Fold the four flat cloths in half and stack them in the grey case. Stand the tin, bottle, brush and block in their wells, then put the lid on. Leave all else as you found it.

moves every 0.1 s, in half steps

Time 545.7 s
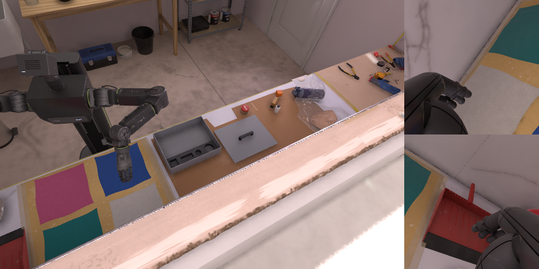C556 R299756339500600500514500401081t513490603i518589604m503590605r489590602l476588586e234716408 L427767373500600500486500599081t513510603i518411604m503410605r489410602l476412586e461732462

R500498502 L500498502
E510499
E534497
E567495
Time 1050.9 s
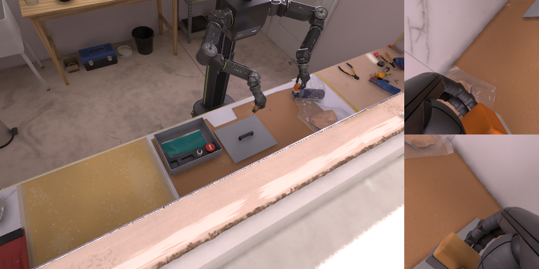C556 R608777496500600500571499429021t513522604i520556605m506556605r492535547l481535542e521706519 L683776542501600495474505596033t513484604i520439605m505439605r492465547l482465542e706705631

hold
hold
hold
hold
B500499500
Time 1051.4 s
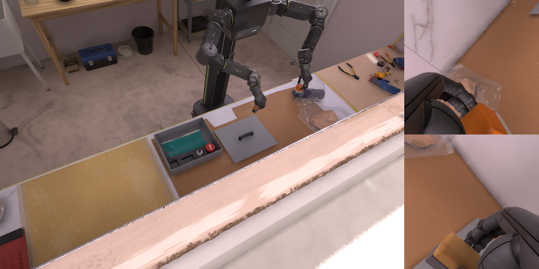C556 R608777496500600500571499429021t513522604i520556605m506556605r492535547l481535542e521705519 L686776542502600494471506596033t513484604i520439605m505439605r492465547l482465542e706704631

L499498502 B500495500
B500489500
B500483500
B500478500
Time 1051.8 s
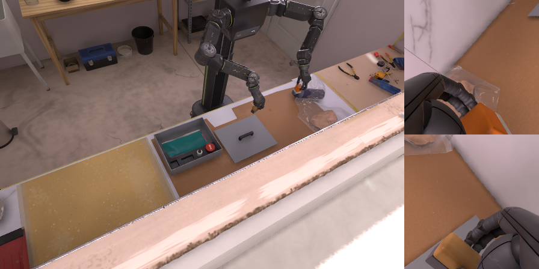C556 R606777495500600499571500429021t513522604i520556605m506556605r492535547l481535542e517705517 L684776540501600494471506596033t513484604i520439605m505439605r492465547l482465542e702704629

B500472500
B500467500
B500462501
B500457501
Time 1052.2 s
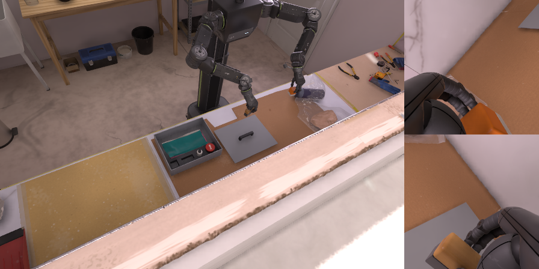C556 R593777487500600499571500429021t513522604i520556605m506556605r492535547l481535542e505705510 L671776533502600494471506596033t513484604i520439605m505439605r492465547l482465542e690704622

B499453500
B499449500
B500445501
B500441501
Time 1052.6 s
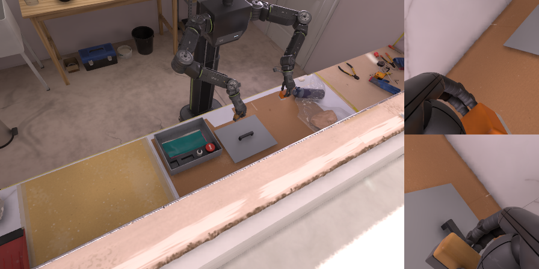C556 R576777477500600499571499429021t513522604i520556605m506556605r492535547l481535542e486705498 L654776523502600494471506596033t513484604i520439605m505439605r492465547l482465542e671704611

B500439500
B500436500
B500434501
B499432501
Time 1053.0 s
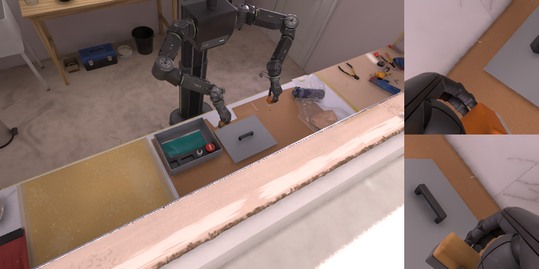C556 R553777463500600500571500429021t513522604i520556605m506556605r492535547l481535542e462705484 L631776509502600494471506596033t513484604i520439605m505439605r492465547l482465542e647704597

B499431500
B500431500
B500430501
B500430501
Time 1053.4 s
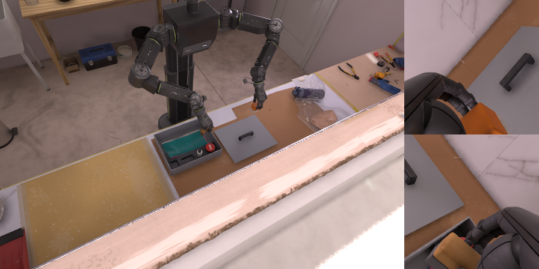C556 R524777446500600500571499430021t513522604i520556605m506556605r492535547l481535542e436705469 L601776492502600494471506595033t513484604i520439605m505439605r492465547l482465542e620704582

B500431501
B499433500
B499434500
B500436500
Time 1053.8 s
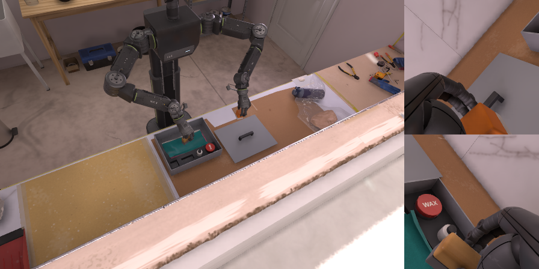C556 R501778433500600500571500430021t513522604i520556605m506556605r492535547l481535542e411705454 L578776479502600495471506595033t513484604i520439605m505439605r492465547l482465542e594704567

B500439501
B500442501
B500445501
L501498503 B500449500
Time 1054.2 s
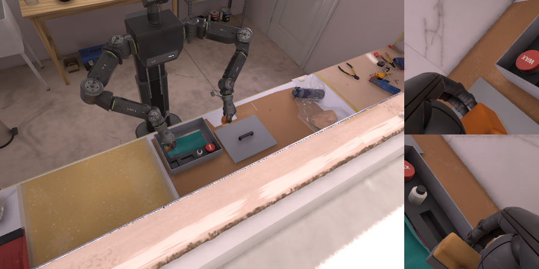C556 R476778418500600500571499430021t513522604i520556605m506556605r492535547l481535542e389705440 L553776464502600495470506595033t513484604i520439605m505439605r492465547l482465542e572704554

B499453500
B499457500
B500462501
B500467500
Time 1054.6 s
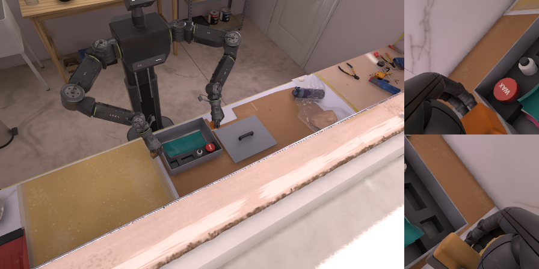C556 R459777408501600500571499430021t513522604i520556605m506556605r492535547l481535542e372705431 L537776455502600494470506595033t513484604i520439605m505439605r492465547l482465542e556704545

B500472500
B500478500
B500484500
B500489500
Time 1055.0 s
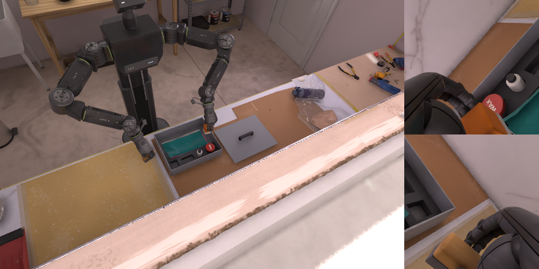C556 R451778403501600500571499430021t513522604i520556605m506556605r492535547l481535542e364705426 L529776450502600495470506595033t513484604i520439605m505439605r492465547l482465542e547704539

B500494501
hold
hold
hold
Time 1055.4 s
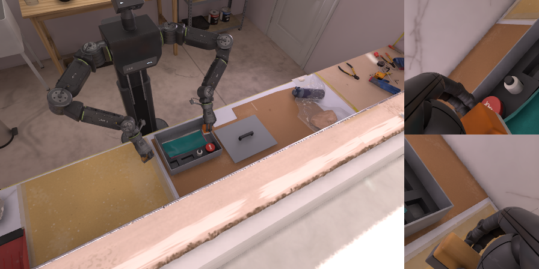C556 R450777402500600500571499430021t513522604i520556605m506556605r492535547l481535542e362705425 L527776449502600494470506595033t513484604i520439605m505439605r492465547l482465542e546704539

hold
hold
R508498502500502500500
R520498505500504500500
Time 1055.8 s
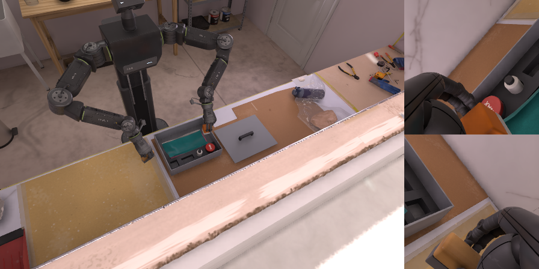C556 R450777403500600500571499430021t513522604i520556605m506556605r492535547l481535542e363705425 L527776449502600494470506595033t513484604i520439605m505439605r492465547l482465542e546704539

R540498508500508500500
R554498511500512500500
R565498511500514500500
R573500514500516500500
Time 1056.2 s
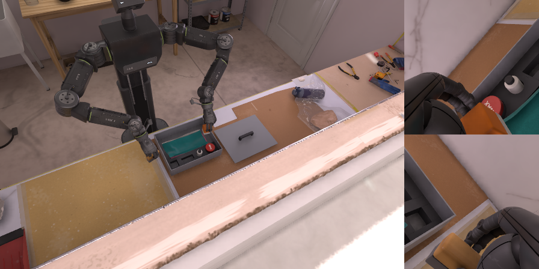C556 R458777404500600500567500426021t513522604i520556605m506556605r492535547l481535542e371707423 L527776449502600494470506595033t513484604i520439605m505439605r492465547l482465542e546704539

R580500515498516499500e591510496
R581500516498516499500
R579500517498516499500
R579500517500516500500
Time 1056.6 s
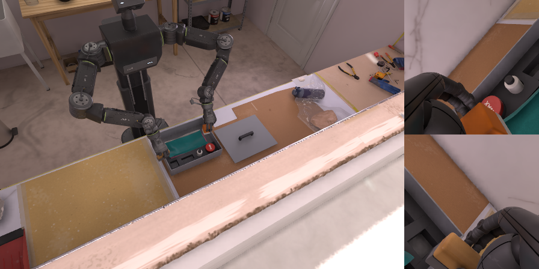C556 R471778406500600500560500420021t513522604i520556605m506556605r492535547l481535542e385709423 L527776449502600494470506595033t513484604i520439605m505439605r492465547l482465542e546704539

R576502518500514500500
R575504519501512498500
R572504520498512499500e581510521
R572504520498512499500
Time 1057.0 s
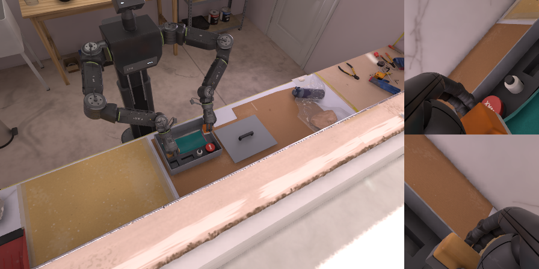C556 R484779408500600501554501416021t513522604i520556605m506556605r492535547l481535542e399711425 L527776449502600494470506595033t513484604i520439605m505439605r492465547l482465542e546704539

R572510520498512499500
R569516521499510497500
R562524521498508499500
R551528519498506499500
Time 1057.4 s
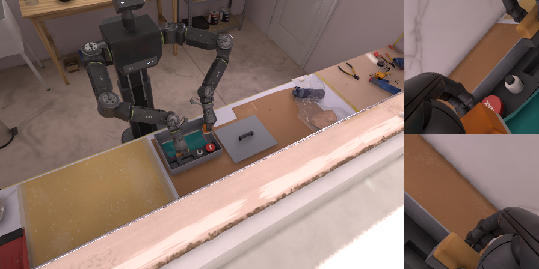C556 R496781411500600500548500412021t513522604i520556605m506556605r492535547l481535542e411714430 L528776449502600494470506595033t513484604i520439605m505439605r492465547l482465542e546704539

R540528515500504500500
R528522512501504498500
R515512507
hold
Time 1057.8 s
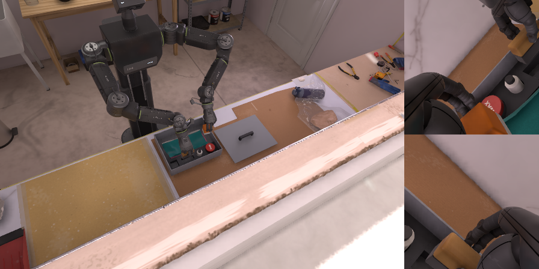C556 R502785414500600501546501411021t513522604i520556605m506556605r492535547l481535542e418718435 L528776449502600494470506595033t513484604i520439605m505439605r492465547l482465542e546704539

R499500502498500499500t503516495i500491497m499492497r499501500
hold
Lt500482496m500509497r499499500
hold
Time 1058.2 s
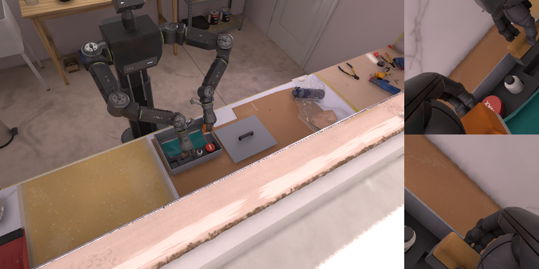C556 R502786414500600500546500411021t514522604i521555605m505555605r491536547l481535542e418718435 L527776449502600494470506595033t512484604i520439605m505439605r492465547l482465542e546704539

R497500501
R497502501
R497506501
R497510501
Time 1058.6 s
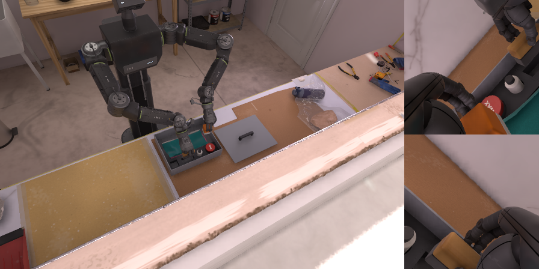C556 R503786414500600500546500411021t514522604i521555605m505555605r491536547l481535542e419718435 L527776449502600494470506595033t512484604i520439605m505439605r491464547l482465542e546704539

R497516501t501517496i498492498m499493498
R497518501
R497522501
R496522500e509508508
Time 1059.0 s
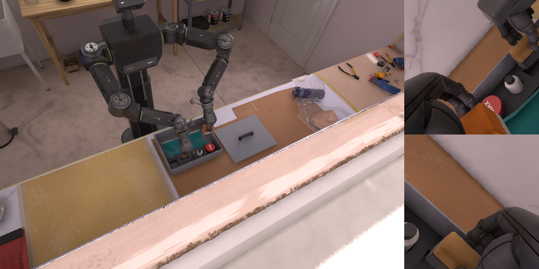C556 R503789413500600500546500411021t514522605i520556605m504555605r491536547l481535542e419720436 L527776449502600494470506595033t512484604i520439605m505439605r491464547l482465542e546704539

R496522500
R497520501t500516495i499491497
R496520502
R496522502
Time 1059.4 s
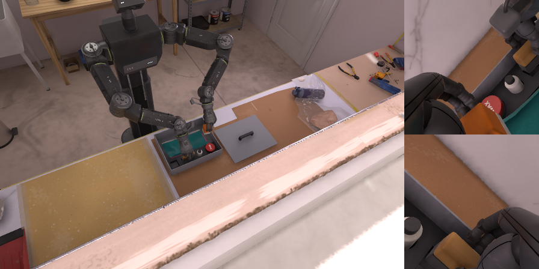C556 R503793413500600500546500411021t514522605i520556605m504555605r491536547l481535542e420721437 L527776449502600494470506595033t512484604i520439605m505439605r491464547l482465542e546704539

R496522502
R497522501 Lt502481496i500509499
R497520501
R497520501
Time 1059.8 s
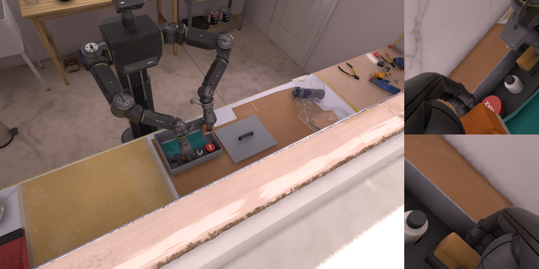C556 R503797413500600500546500411021t513522605i520556605m504555605r491536547l481535542e421724438 L527776449502600494470506595033t512484604i520439605m505439605r491464547l482465542e546704539

R495518501
R496514502
hold
R497502501
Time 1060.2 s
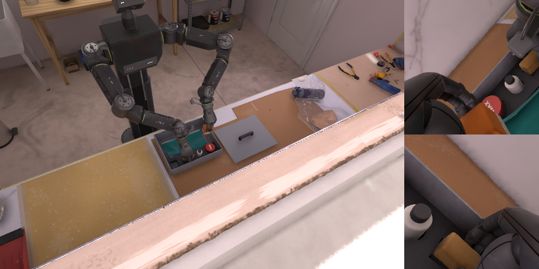C556 R503800413500600500546500411021t513522605i520556605m504555605r491536547l481535542e421726439 L527776449502600494470506595033t512484605i521439606m505439605r491464547l482465542e546704539

hold
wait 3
Rt500513497i499494499m500495498
Rt500504499i500498499m500498499
Rt500499500i500501500m500501500
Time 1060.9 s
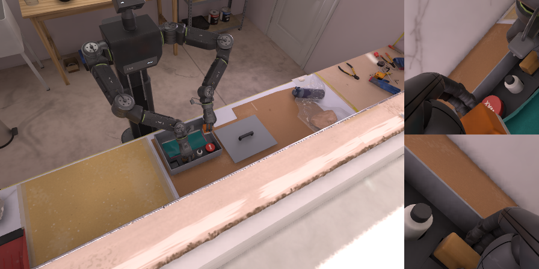C556 R503800413500600500546500411022t513521605i520556605m504556605r491536547l481535542e421726439 L527776449502600494470506595033t512484605i521439606m505439605r491464547l482465542e546704539

Rt500499500i500501500m500501500
Rt500499500i500502500m500502500 Lt503481496i498509498
Rt500498500i500503500m500503500
Rt500495500i500506500m500508500r500499501l500500501
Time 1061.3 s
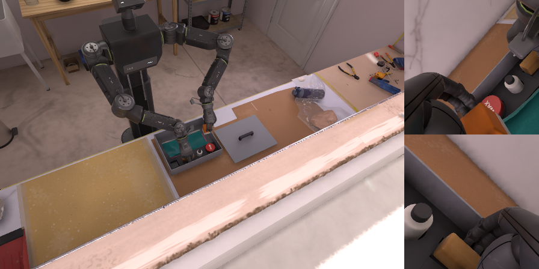C556 R503800414500600500546500411026t513519605i520558605m504556605r491536547l481535542e421726439 L527776449502600494470506595033t513484605i520439606m505439605r491464547l482465542e546704539

Rt500495500m501510500l501498502
Rm501510500r500499505l500499503
Rm501509500r500499504l501498505
Ri500501500m501509500
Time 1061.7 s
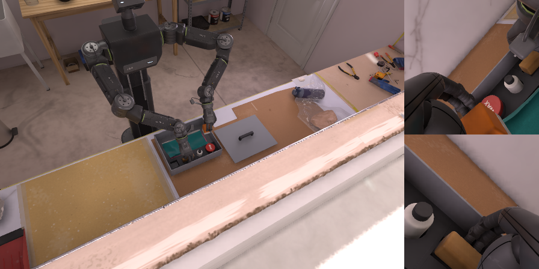C556 R502800414500600500546499411036t513514605i520563605m505562605r491534551l482534546e421726439 L527776449502600494470506595033t513484605i519439606m505439605r491464547l482465542e546704539

Rm502508500r500499503l500500503
Rl500500502
Rm501506500
Rr500500502
Lt500481496
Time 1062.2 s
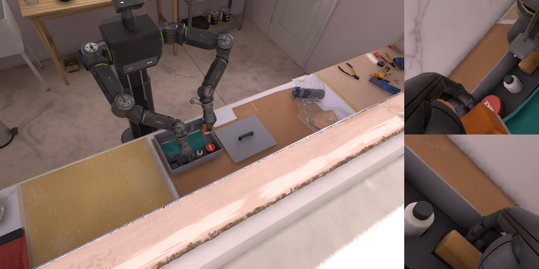C556 R502800414500600500546499411038t513514605i520564605m506565605r491533554l482533549e421726439 L527776449502600494470506595033t513484605i519439606m505439605r491464547l482465542e546704539

Rt500501500
hold
Rm500505501
R498494499
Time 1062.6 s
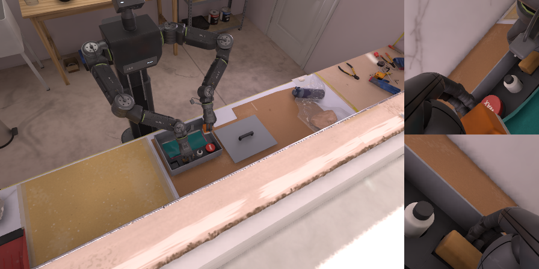C556 R502800414500600500546499411037t513515605i520564605m505565605r491533555l482533550e421726439 L527776449502600494470506595033t512484605i519439606m505439605r491464547l482465542e546704539

R499486502
R499472502
R496460502
R493446500t499499500i500501500
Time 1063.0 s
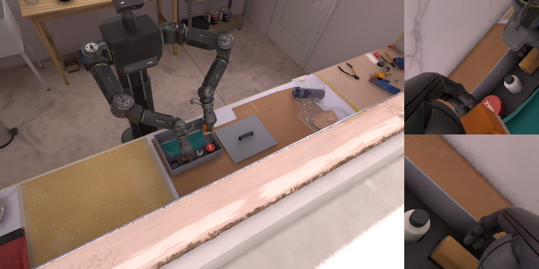C556 R503797414500600500546500411039t513515605i520564605m506569606r491533555l482533550e420724438 L528776449502600494470506595033t512484605i519439606m505439605r491464547l482465542e546704539

R488434500m500498500e486460477
R481426500t500498500i500502501e479454473
R469428498m500497500e467454469
R455438496500498500500t500498500i500501500m500499500
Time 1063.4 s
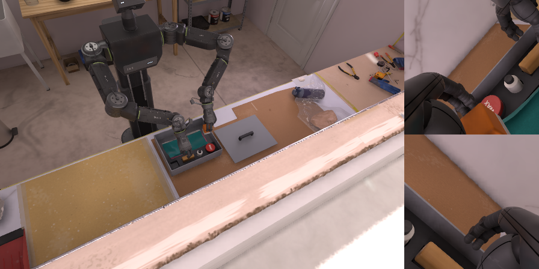C556 R500784413501600499546499411041t513513605i520566606m506567606r491533555l482533550e416717434 L528776449502600494470506595033t512484605i519439606m505439605r491464547l482465542e546704539

R442450491502494501500
R430462488502490501500t500498500i500501500m500501500
R417470487502486501500
R407474484502482501500i500502500m500502500e406472467
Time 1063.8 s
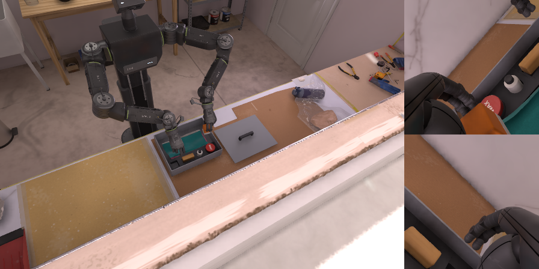C556 R490779412500600500550500413043t513511605i520567606m506567606r491533555l482533550e405712427 L527776449502600494470506595033t512484605i519439606m505439605r491464547l482465542e546704539

R400478484502480501500t500499500e396470470
R395482484502478501500t500498500i500502500
R393486484502478501500
R394488485502478501500m500501500
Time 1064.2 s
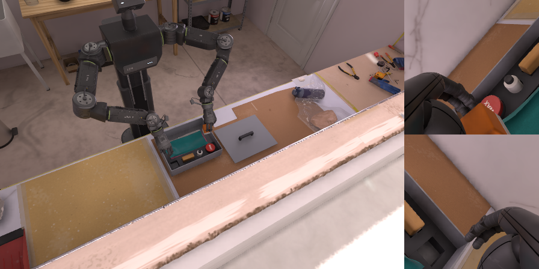C556 R472775408500600500561500421047t512510605i520569606m506569606r491533555l482533550e387708423 L527776449502600494470506595033t512484605i519439606m505439605r491464547l482465542e546704539

R399490486502480501500
R401490487502482501500t500498500i500501500m500502500e402482504
R404492489500484500500e406480509
R404492489500486500500i500502500m500502500
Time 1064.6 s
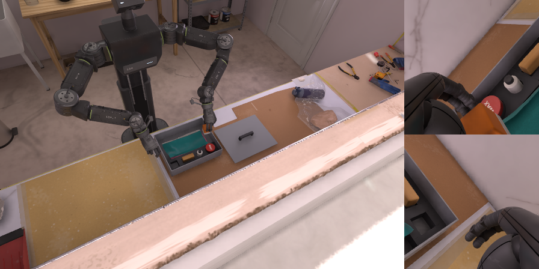C556 R456774406500600500569500428050t512508605i520570606m506570606r491533555l482533550e370705423 L527776449502600494470506595033t512484605i519439606m505439605r491464547l482465542e546704539

R406492490500488500500
R406492490502488501500t500499500
R406494493502488501500
R408496494502488501500t500498500i500501500m500501500
